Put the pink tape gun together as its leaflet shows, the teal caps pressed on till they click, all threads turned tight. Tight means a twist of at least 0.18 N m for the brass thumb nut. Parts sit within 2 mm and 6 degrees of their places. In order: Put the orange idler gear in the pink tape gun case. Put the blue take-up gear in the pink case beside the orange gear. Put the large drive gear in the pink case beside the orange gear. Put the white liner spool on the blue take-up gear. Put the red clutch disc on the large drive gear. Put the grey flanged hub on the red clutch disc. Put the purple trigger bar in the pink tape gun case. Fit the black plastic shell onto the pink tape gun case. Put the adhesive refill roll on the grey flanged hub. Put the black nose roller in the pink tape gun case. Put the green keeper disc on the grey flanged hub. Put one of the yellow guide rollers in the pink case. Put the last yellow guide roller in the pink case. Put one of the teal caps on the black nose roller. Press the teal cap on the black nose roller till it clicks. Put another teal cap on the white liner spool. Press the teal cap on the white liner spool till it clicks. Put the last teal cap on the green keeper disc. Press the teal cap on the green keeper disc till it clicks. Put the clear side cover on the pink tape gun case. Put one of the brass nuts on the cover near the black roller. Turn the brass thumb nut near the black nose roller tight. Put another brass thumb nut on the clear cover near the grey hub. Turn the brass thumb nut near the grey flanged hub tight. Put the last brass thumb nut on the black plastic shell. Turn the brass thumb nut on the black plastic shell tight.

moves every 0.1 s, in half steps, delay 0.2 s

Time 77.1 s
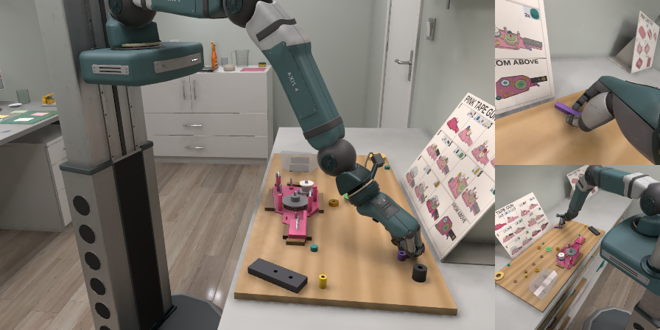C521 R576616424538591518544500410005t515533624i516561625m506545566e500497468

R497500499502506495500
hold
Ri499500500m500500501
R500500500500500500500m500500502
Rt500504500i500496500m500500503
hold
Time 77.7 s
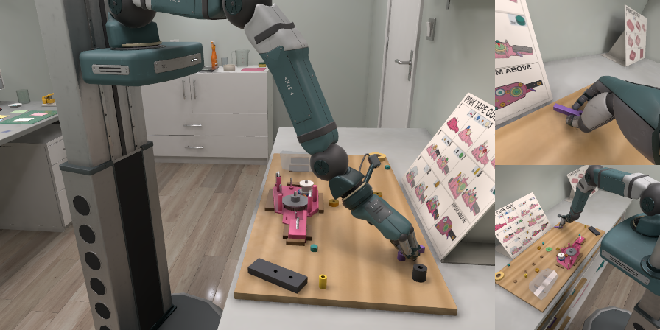C521 R575616424547587518536500407007t515531624i515562625m507543572e499497467

Ri501495500
Rt500504500i501495500
Ri500495500
Rt500501499i500498499
Rt500507497i501492496m500500498
